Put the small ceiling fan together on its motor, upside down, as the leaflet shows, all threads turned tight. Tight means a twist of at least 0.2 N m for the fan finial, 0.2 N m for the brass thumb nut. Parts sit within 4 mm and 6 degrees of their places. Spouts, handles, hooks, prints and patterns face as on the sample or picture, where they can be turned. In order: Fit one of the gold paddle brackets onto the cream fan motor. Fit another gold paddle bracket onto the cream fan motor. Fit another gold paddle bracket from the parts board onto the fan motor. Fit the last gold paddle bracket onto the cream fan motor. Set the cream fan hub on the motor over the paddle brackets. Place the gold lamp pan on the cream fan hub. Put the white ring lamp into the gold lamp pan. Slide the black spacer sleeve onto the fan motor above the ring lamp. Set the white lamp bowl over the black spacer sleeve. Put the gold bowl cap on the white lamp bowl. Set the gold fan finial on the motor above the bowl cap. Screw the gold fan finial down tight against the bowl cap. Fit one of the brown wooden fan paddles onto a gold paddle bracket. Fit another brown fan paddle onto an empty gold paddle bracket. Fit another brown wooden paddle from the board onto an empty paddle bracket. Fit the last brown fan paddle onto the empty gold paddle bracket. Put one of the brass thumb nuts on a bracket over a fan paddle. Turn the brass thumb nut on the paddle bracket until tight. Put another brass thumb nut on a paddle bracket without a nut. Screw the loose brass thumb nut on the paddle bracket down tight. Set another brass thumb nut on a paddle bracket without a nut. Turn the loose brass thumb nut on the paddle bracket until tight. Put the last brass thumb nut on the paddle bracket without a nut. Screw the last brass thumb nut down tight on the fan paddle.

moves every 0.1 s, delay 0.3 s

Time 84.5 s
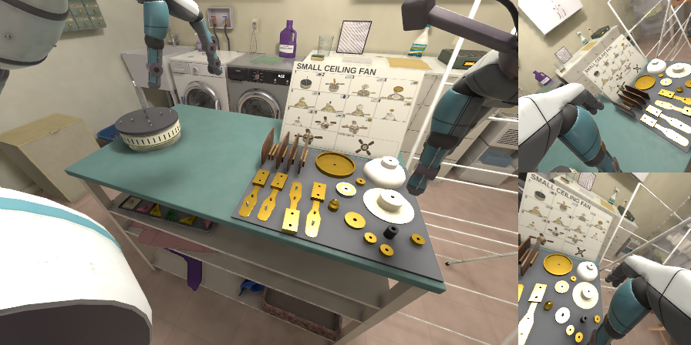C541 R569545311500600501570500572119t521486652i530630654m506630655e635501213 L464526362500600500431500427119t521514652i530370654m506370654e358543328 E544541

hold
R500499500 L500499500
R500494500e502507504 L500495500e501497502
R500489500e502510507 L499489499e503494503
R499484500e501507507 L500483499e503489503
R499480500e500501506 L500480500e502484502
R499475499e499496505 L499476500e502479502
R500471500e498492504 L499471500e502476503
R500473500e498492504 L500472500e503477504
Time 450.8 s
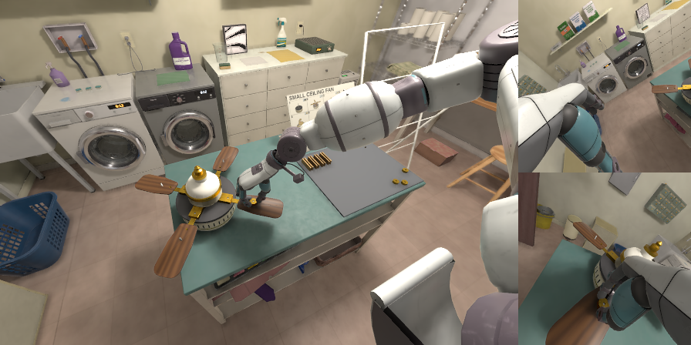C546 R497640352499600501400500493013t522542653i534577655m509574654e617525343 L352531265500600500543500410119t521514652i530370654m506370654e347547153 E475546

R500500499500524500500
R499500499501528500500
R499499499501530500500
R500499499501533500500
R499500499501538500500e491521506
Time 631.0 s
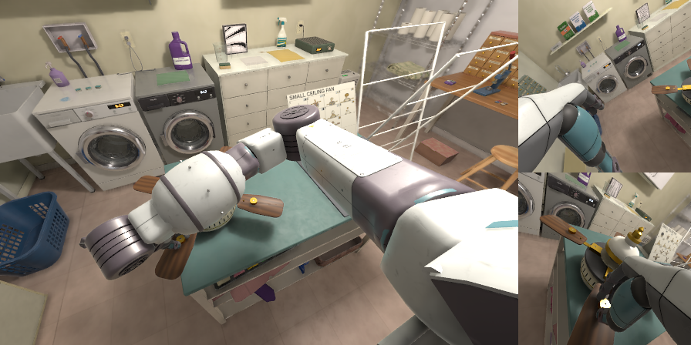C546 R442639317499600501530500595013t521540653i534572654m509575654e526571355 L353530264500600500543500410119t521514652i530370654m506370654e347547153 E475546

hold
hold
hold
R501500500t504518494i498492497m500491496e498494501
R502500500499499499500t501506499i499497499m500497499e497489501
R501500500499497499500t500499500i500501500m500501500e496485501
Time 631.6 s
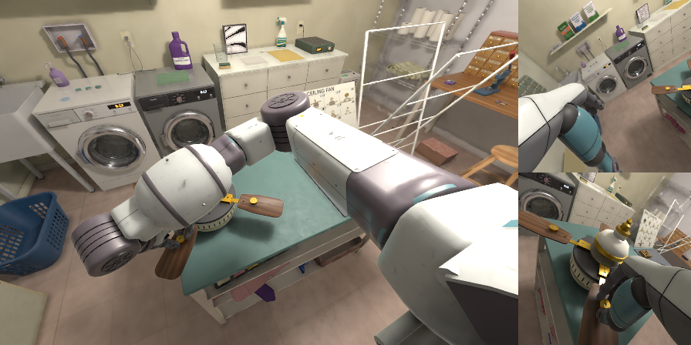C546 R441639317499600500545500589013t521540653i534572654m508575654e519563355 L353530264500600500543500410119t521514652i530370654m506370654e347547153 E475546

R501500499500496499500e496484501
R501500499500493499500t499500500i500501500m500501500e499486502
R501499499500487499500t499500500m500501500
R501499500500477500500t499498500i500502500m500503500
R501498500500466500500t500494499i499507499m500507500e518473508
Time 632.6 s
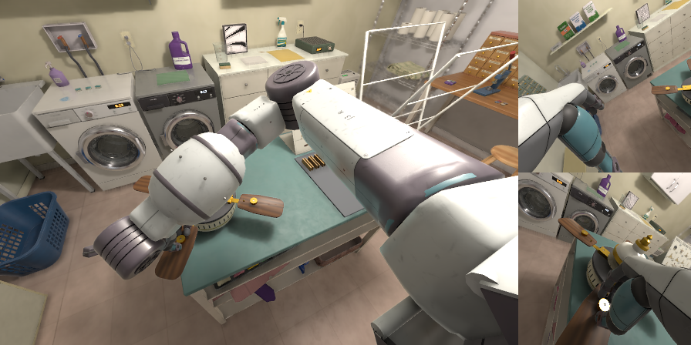C546 R442639316501600500497500600028t521534652i534581654m508583654e524547358 L353530264500600500543500410119t521514652i530370654m506370654e347547153 E475546

R500499501499444501500e547464502
R500499501499447501500e534461498
R500499501498450501500e515454494
R500500501498453501500e491444490
R499499501498456501500e466434483
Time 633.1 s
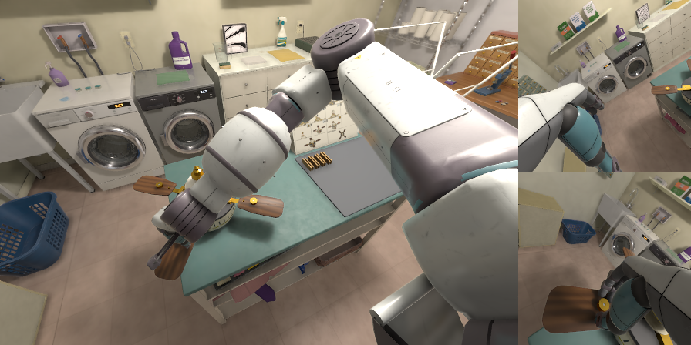C546 R442639316501600501415500553030t521532653i534583655m509583655e547530361 L353530264500600500543500410119t521514652i530370654m506370654e346547152 E475546

R499499502499459500500
R498498503499469500500
R499499502499481499500
R500500501499490499500
R500499501499492500500e489494495
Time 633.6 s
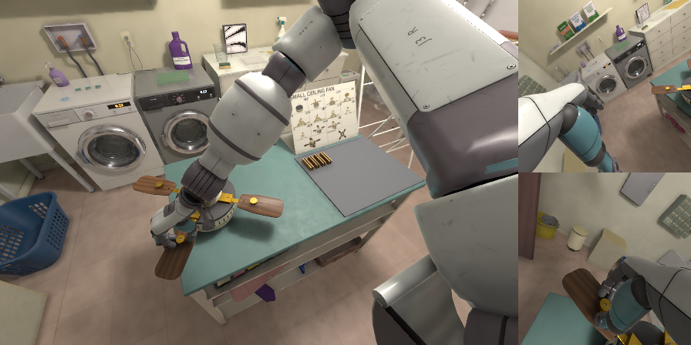C546 R442638316499600501403499474030t521532653i534583655m509583655e540503355 L353530264500600500543500410119t521514652i530370654m506370654e346546152 E475546

R500500500499493500500e498501500
R500501501500492500500
R500501500500492500500
R500501500500492499500e497501500
R500500500500493499500
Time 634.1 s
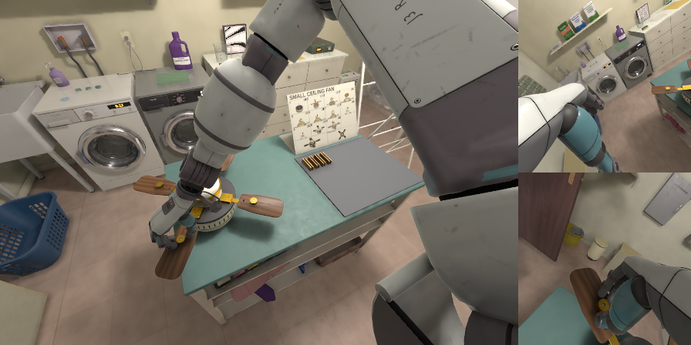C546 R442638316499600500412499453030t521533653i534583655m509583655e530495351 L353530264500600500543500410119t521514652i530370654m506370654e347547153 E475546

R500500500500493500500
R500500500500493500500
R500500500500492500500
R500499500500492500500
R500500500500492500500
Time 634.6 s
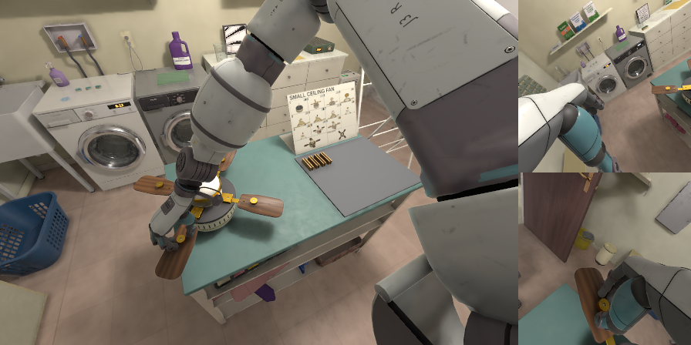C546 R443639317499600500419499441030t521533653i534583655m509583655e529496351 L353530264500600500543500410119t521514652i530370654m506370654e347547153 E475546

R499500500500491500500
R498500499500477500500e492510502
R498500499499458500500e492526508
R499500500499446500500e494545514
R500501501500443499500e493557515
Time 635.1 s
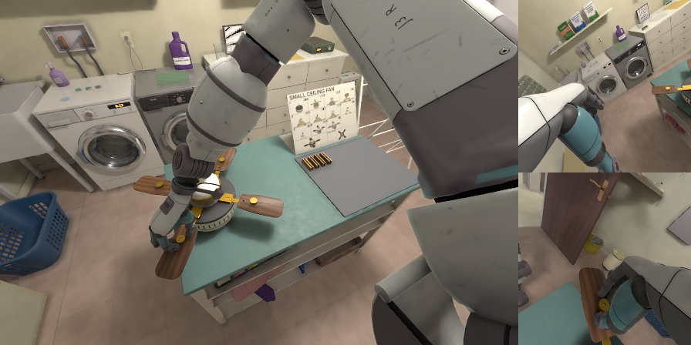C546 R443639317499600500429499430030t521533653i534583655m509583655e527496351 L353530264500600500543500410119t521514652i530370654m506370654e347547153 E475546

R500501502501443499500e486558510
R499500501501442499500e481559505
R498500499500442499500e478561501
R498501499501443499500e470542495
R498501500501449499500
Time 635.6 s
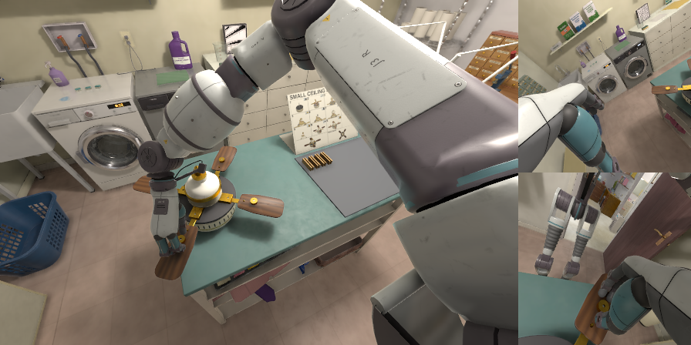C546 R443638316499600499507499400030t521533653i534583655m509583655e524517356 L353530264500600500543500410119t521514652i530370654m506370654e347547152 E475546

R498500500501456500500
R499500499501467499500
R500500498501478499500
R500500499501489500500
hold
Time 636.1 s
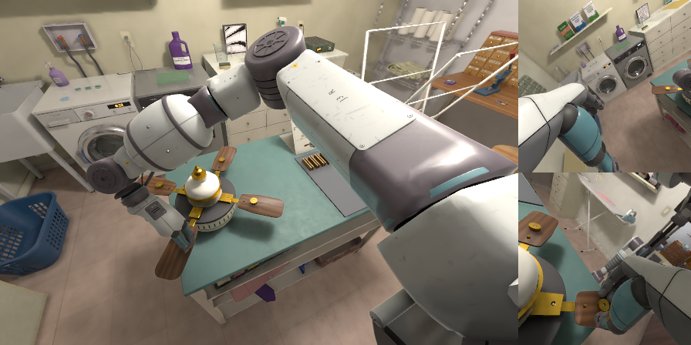C546 R442638317499600498583500445030t521533653i534583655m509583655e511533354 L353530264500600500543500410119t521514652i530370654m506370654e347546152 E475546

hold
hold
hold
hold
hold
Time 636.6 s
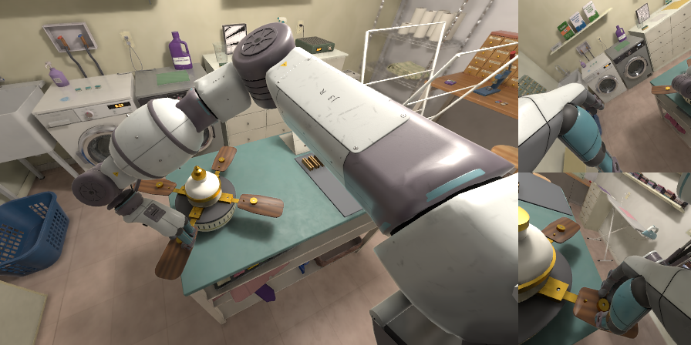C546 R442639317500600499593500463030t521533653i534583655m509583655e507532352 L353530264500600500543500410119t521514652i530370654m506370654e347547153 E475546

R501500499
hold
hold
hold
R499500501t500504500i500497500m500497500
R499500501501501499500t500506500i500495500m500495500
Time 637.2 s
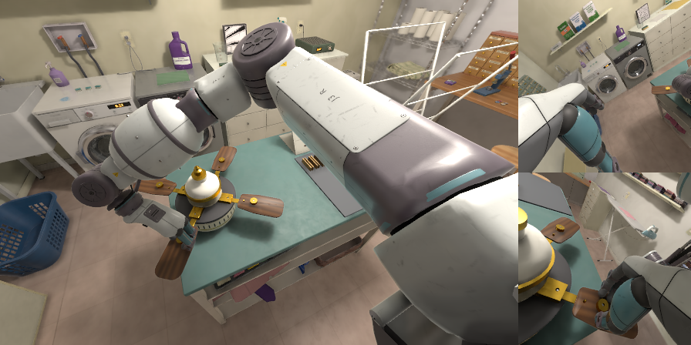C546 R442639316500600499593500463030t521533653i534583655m509583655e507532352 L353530264500600500543500410119t521514652i530370654m506370654e347547153 E475546

R500500501501502499500i500495500m500495500
R500500500500504500500t500505500i500494500m500495500
R500500500500507500500t500505500i500494500m500495500
R500500500500510500500t501500500i500499500m500495500
R500500501500518500500t500502499i500498499m500499499
R500501501500527501500t501511497i499494498m499496498
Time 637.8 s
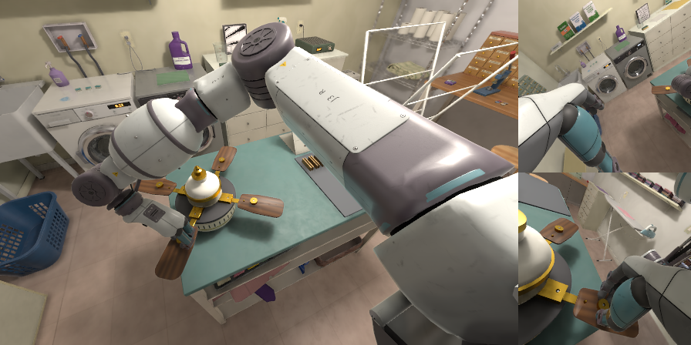C546 R442639317500600500592500460020t521538654i534578655m509578655e507532352 L353530264500600500543500410119t521514652i530370654m506370654e347547153 E475546

R500501501500537501500t502521493i498489496m499492496e529504511
R501500501500544501500t504527491i497486496m499488495
R501500501499548500500i497486495
R501500500499550501500
R501500500499550501500e550497510
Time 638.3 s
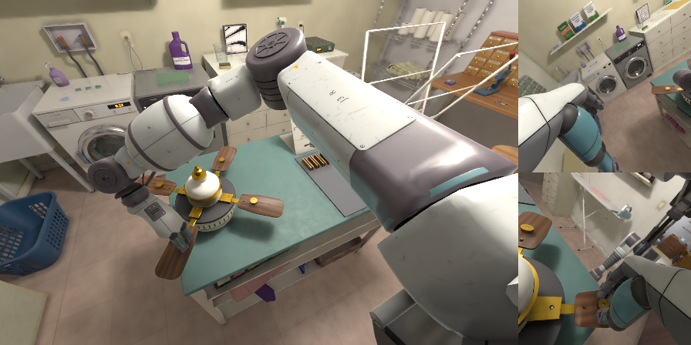C546 R442639317500600500570500429015t521540653i534576655m509575654e514534355 L353530264500600500543500410119t521514652i530370654m506370654e347547153 E475546

R502500500500550501500
R501500500500549501500
R501500500500549502500
R501500499500549502500
R501500499500548502500
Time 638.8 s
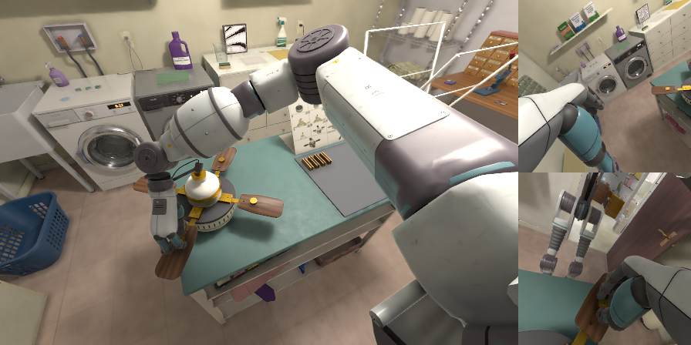C546 R442639317501600501492501400014t521541653i534575655m509574654e536533360 L353530264500600500543500410119t521514652i530370654m506370654e347547153 E475546

R501500499500542501500
R500500498500534501500
R500500498500523501500
R501499499500514501500
R501500499500507500500
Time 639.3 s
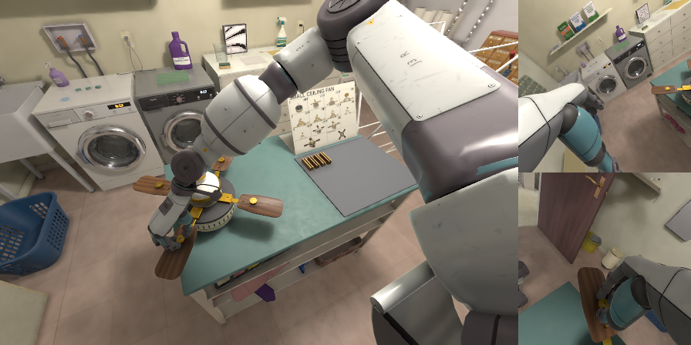C546 R442639317500600500421500439014t521541653i534575654m509574654e544513358 L353530265500600500543500410119t521514652i530370654m506370654e346547152 E475546

hold
hold
hold
Rt503523492i498488496m499492496
Rt502512496i499494498m500496498
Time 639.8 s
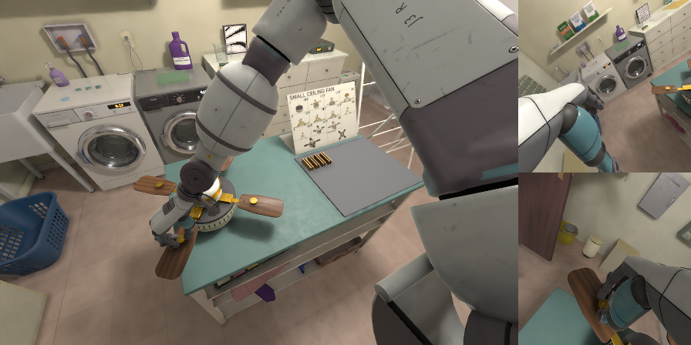C546 R442639317500600500408499461014t521540653i534575654m509574654e531496351 L353531264500600500543500410119t521514652i530370654m506370654e347547153 E475546

Rt500501500i499500500m501500500
R500500499500498500500t500499500i500501500m501500500
R501500500500497500500m500501500
R501500500500494500500t500500499i500501500
R500500499500491500500t501500500i500501500m500501500
R500500499500484500500t500496500i500505500m500505500
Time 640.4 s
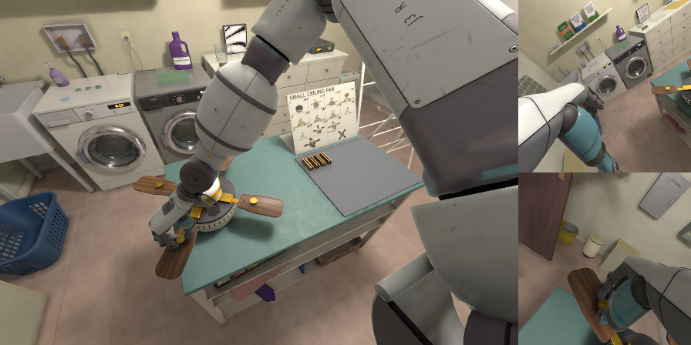C546 R442639317500600500409500460017t520538653i534576655m509575654e532496352 L353530265500600500543500410119t521514652i530370654m506370654e347547153 E475546

R500500500500476500500t501494500i500506500m500508500
R501500502500466500500t501494500i500505500m500509500e532570518
R500500502500458500500t501498500m500504500
R499500501500452500500m500500501
R497500500499448500500m500498500
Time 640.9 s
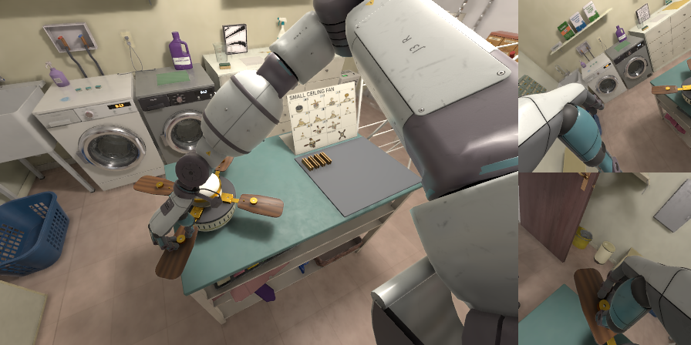C546 R442639317500600501420500440025t521535653i534581655m509580654e545513359 L353531265500600500543500410119t521514652i530370654m506370654e347547153 E475546

R497500499499446499500t500501500
R497501498500446499500e447511493
R498500499501447499500
R498500499501446499500
R499500498501446499500
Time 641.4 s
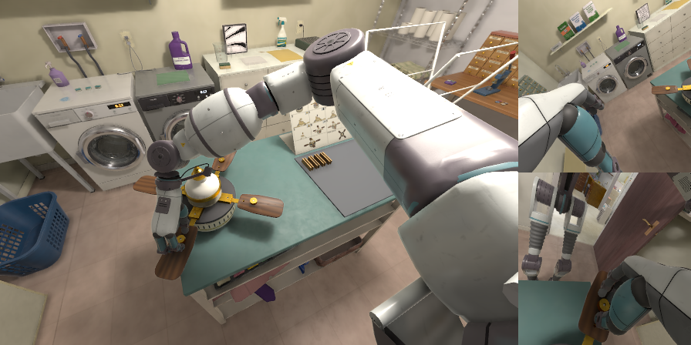C546 R443639317499600500490499400030t521532653i534583655m509583655e540537361 L353530264500600500543500410119t521514652i530370654m506370654e347547153 E475546

R498500498501447499500e450490484
R498500499502451499500
R498500499502458499500
R500501499502467499500
R500500499501477499500
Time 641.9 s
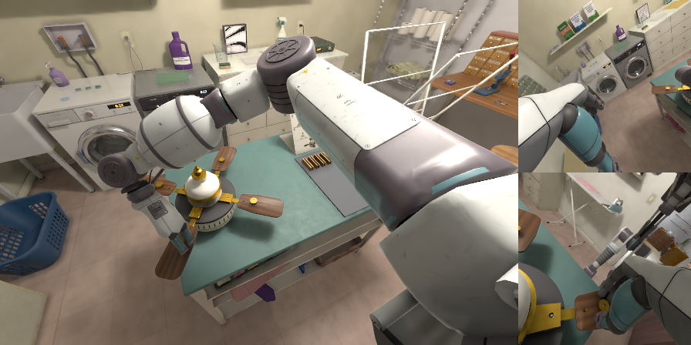C546 R442639317498600498574500433030t521533653i534583655m509583654e516537356 L353530264500600500543500410119t521514652i530370654m506370654e347547153 E475546

R500500500501487499500
R500500500501495500500
hold
hold
hold
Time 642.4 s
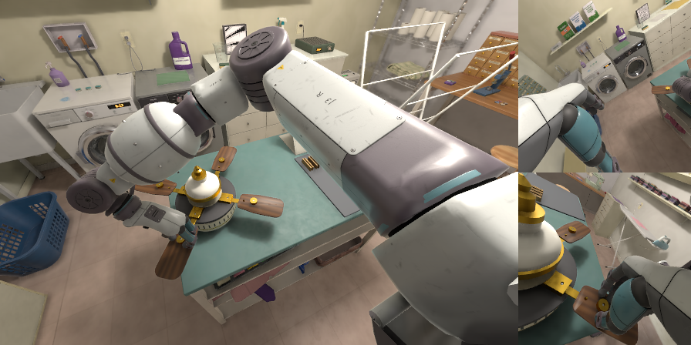C546 R442639317500600499598500479030t521533653i534583655m509583654e505533351 L353530264500600500543500410119t521514652i530370654m506370654e347547153 E475546

Rt500502500i500498500m500499500
R500500500500501499500t500505500i500495500m500495500
R500500500500502499500t500505500i500495500
R500500500500504500500t500505500i500495500m500495500
R500500501500507501500t500505500i500495500m500495500
R500500501500511500500t500499500i500495500m500495500
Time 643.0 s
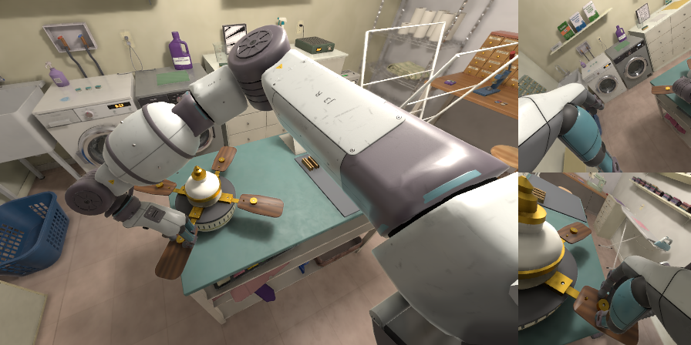C546 R442639317501600500598499479024t522536653i534580655m509580654e504533351 L353530264500600500543500410119t521514652i530370654m506370654e347547153 E475546

R500500500500520500500t500501500i500499500m500499500
R500500500500530500500t501511497i499496498m500496498e518505508
R500500501500541501500t502521494i498492497m499493496
R500500501500548501500t503525492i498489496m499491495
R501500501499552501500t503525491i498488496m499490495
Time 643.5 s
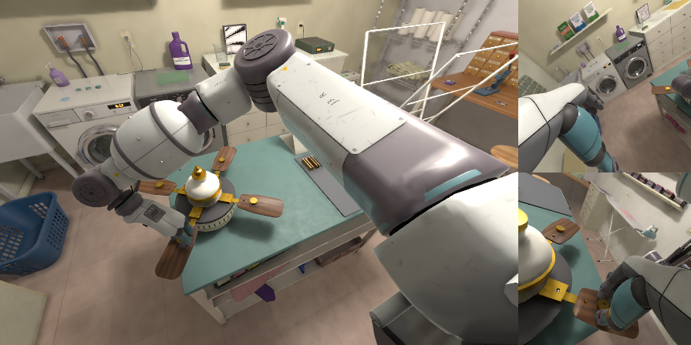C546 R442639317500600500591500457018t521537654i534576655m509576655e507535353 L353530264500600500543500410119t521514652i530370654m506370654e347547153 E475546

R501500500499552501500e548503513
R501500500499553501500i497487496m500489496
R501499500499553501500
R501500499499553501500
R501500500500552501500
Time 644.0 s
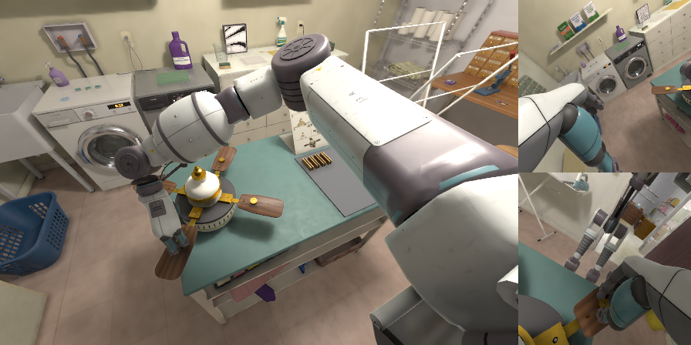C546 R442639317500600501528501404013t521541653i534575654m508575654e525537358 L353530264500600500543500410119t521514652i530370654m506370654e347547152 E475546

R501500499500551502500e535469501
R501500499500549502500
R500500499500543502500
R500500498500536501500
R500500499500527501500
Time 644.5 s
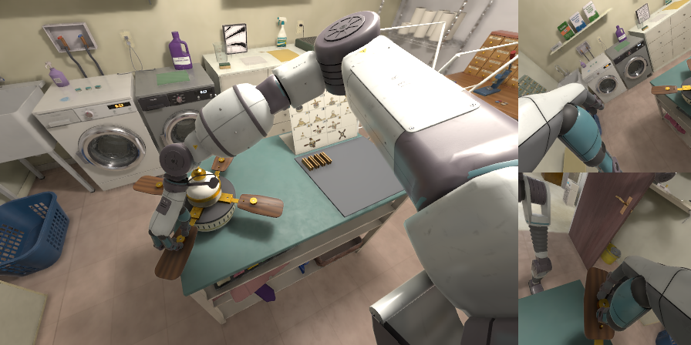C546 R442639317500600501441501419014t521541653i534575655m509575654e547529361 L353530264500600500543500410119t521514652i530370654m506370654e346547152 E475546

R500500499500518500500
R500500500500510500500t504525491
hold
hold
R500500500501500500500
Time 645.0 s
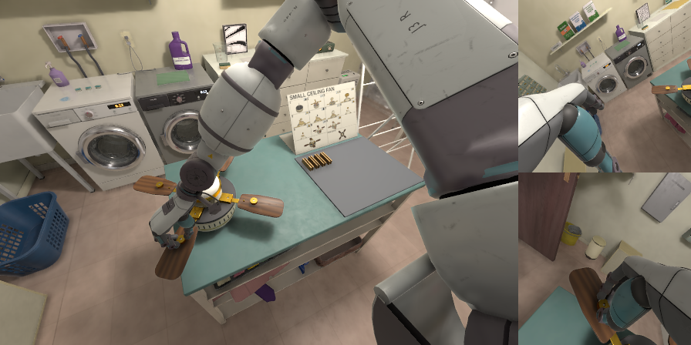C546 R443639316500600500409500458014t521540653i534574655m509574654e535499353 L353530264500600500543500410119t521514652i530370654m506370654e347546153 E475546

Rt503518495i498491497m499493497
hold
Rt502512497i499493498m500495498
R500500500500499500500t501504499i500498500m501499500
Rt500500499i500501500m501500500
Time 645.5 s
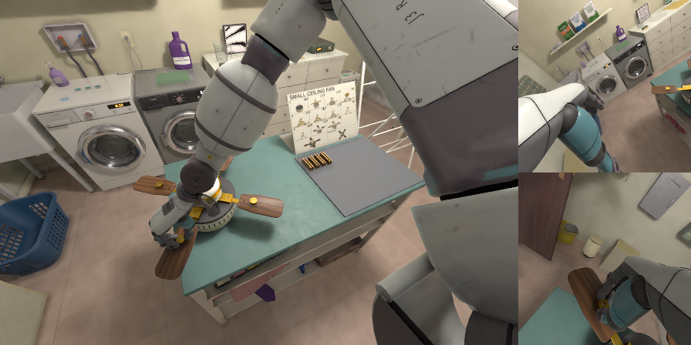C546 R442639316500600500408500460014t521540653i534575655m509574654e531495351 L353530264500600500543500410119t521514652i530370654m506370654e347547153 E475546

R501500500500498500500m500501500
R500500499500496500500t500500499i500501500
R500500499500493500500i500501500m500501500
R500500500500488500500t500497500i500503500m500504500e529535516
R500500500500479500500t500495501i500506500m500508500
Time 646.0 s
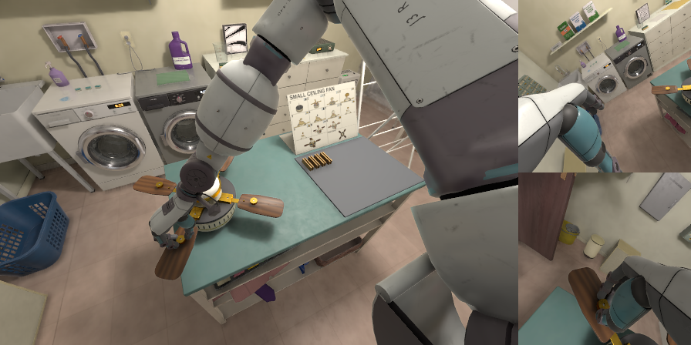C546 R442639316500600500409500459017t521538653i534576655m509575654e532496351 L353530264500600500543500410119t521514652i530370654m506370654e347547152 E475546

R500500501500470500500t500494501m500508500e539571520
R501501502500460500500m500504500
R499500502499454500500t500499500
R498501500499449499500t500501500m500499500e475541502
R497500499500447499500
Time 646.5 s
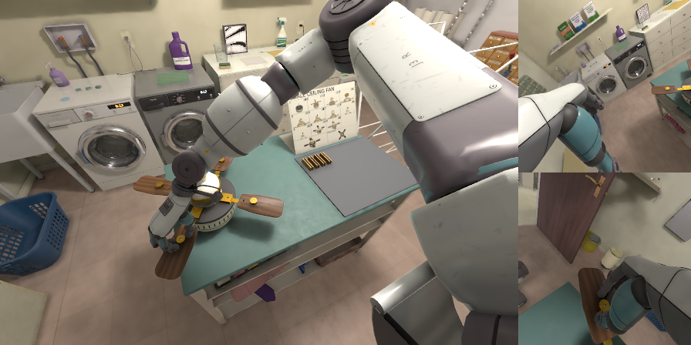C546 R442639317499600501429501430030t521533653i534582655m509583654e547517360 L353530264500600500543500410119t521514652i530370654m506370654e346547153 E475546

R497500498500446499500
R498500498500447499500
R498500499500447499500e444500489
R499500499501447499500
R499501499502447499500
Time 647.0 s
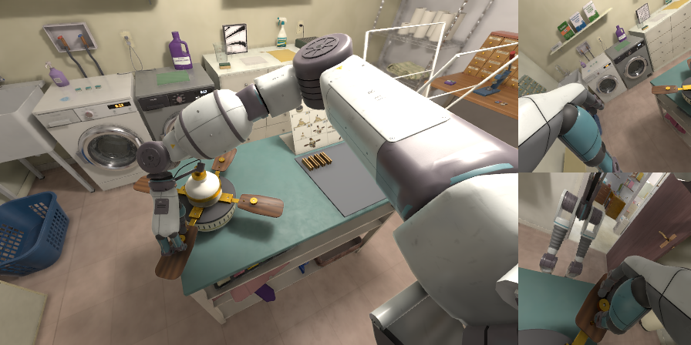C546 R443639317498600499511500401030t521533654i534583655m509583654e537537361 L353530264500600500543500410119t521514652i530370654m506370654e347547153 E475546

R498500499502448499500
R498500499502454499500
R499500499502462499500e470488487
R500500500502474499500
R500499500501484499500
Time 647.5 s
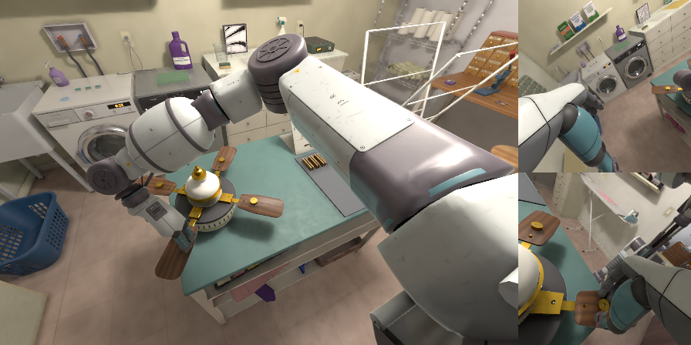C546 R442639317499600498585500448030t521533654i534583655m509583654e514537355 L353530264500600500543500410119t521514652i530370654m506370654e347546153 E475546

R500501500501492499500
R500500500
R500500500
hold
hold
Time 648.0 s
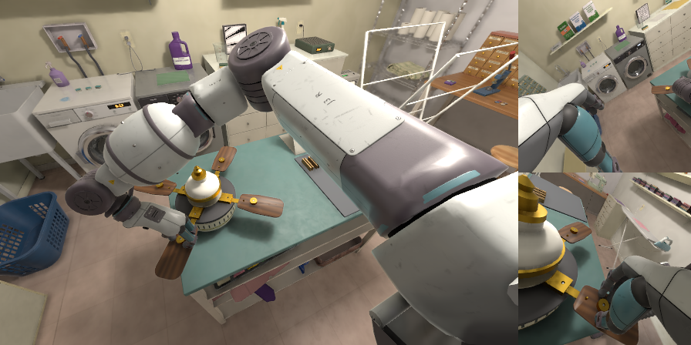C546 R442639317500600499598500480030t521533654i534583655m509583654e504534351 L353530264500600500543500410119t521514652i530370654m506370654e347547153 E475546

R500500500500501501500t500505500i500495500m500497500
Rt500506500i500493500m500495500
R500499501499502500500t500506500i500493500m500495500
R500499500499504500500t500505500i500493500m500495500
R500500500500507500500t500501499i500498499m500495500
R500500500500511500500m500495500
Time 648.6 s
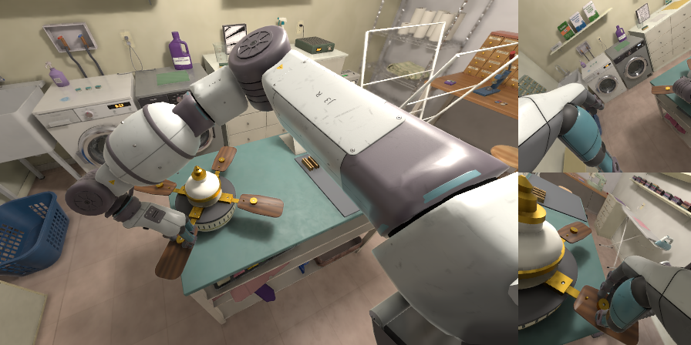C546 R442639317500600500598500479021t522537654i534578655m509579654e505533351 L353530264500600500543500410119t521514652i530370654m506370654e347547153 E475546

R500500500500520500500t500506498i499494498m500498499
R500500501500530500500t501516496i498490498m500496497
R500501501500541500500t502521494i498487497m499493496e527507511
R500501501499548500500
R501501500499551501500t504521494i497487496m499492497
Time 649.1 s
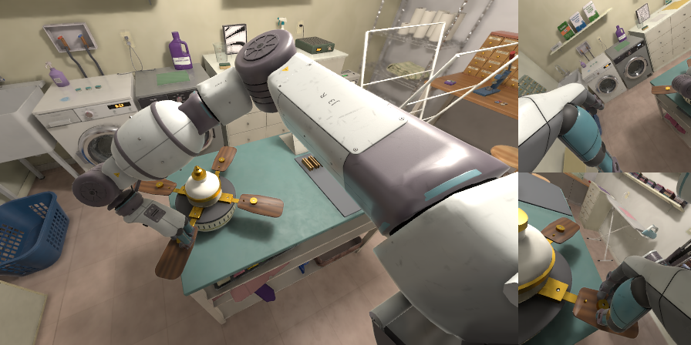C546 R442639317500600500591500458016t521539653i535575655m509575655e508535353 L353530264500600500543500410119t521514652i530370654m506370654e347547153 E475546

R501501500499552501500t505523493i497486495m500491496
R501501500500553501500t505526491i496485494m500490495
R501501500499553501500e552495510
R501501500499552501500
R501501500499552501500i497485495m500491496
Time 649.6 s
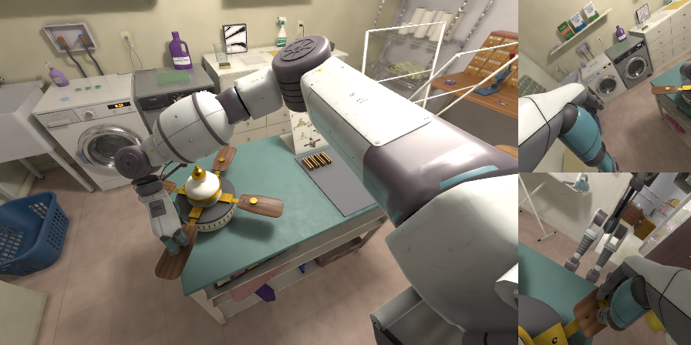C546 R442639317500600500528500404013t520541653i535574655m508574654e525538358 L353530264500600500543500410119t521514652i530370654m506370654e347547153 E475546

R501500500500551501500
R500500499500549502500
R500501499500542502500
R500501498500535502500
R500501498500527501500
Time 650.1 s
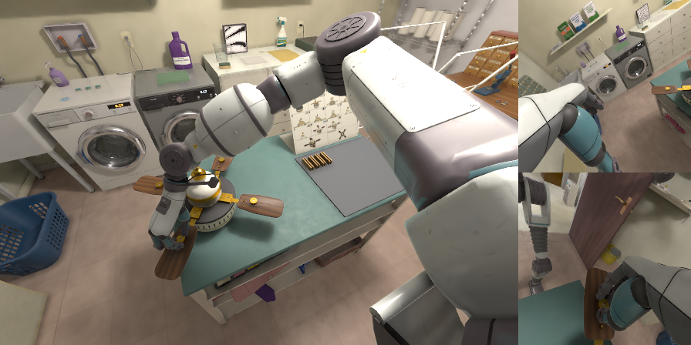C546 R442639317501600500441501419013t520541653i535574655m509575654e547530361 L353530264500600500543500410119t521514652i530370654m506370654e346547152 E475546

R500500499500519500500t506526491
R500501500500510500500
R500501500501504500500
hold
hold
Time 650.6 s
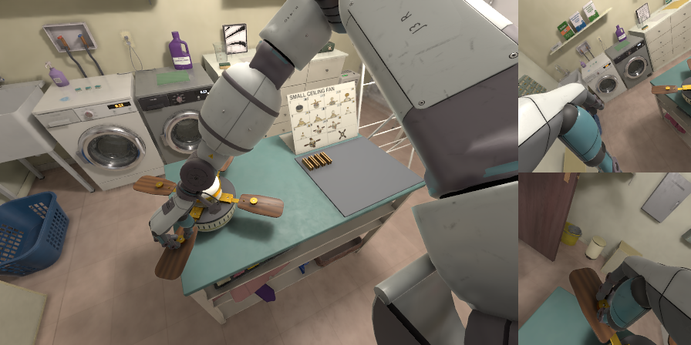C546 R443639316500600500409500458013t520541653i535573655m509575654e536499354 L353530264500600500543500410119t521514652i530370654m506370654e347546153 E475546

Rt506522493i496487495m499492497
Rt504514496i497492497m499495498
R500501499500499500500t501504499i499497499m500499499
Rt499500500i501500500m501501500
R500501500500497500500i501500500
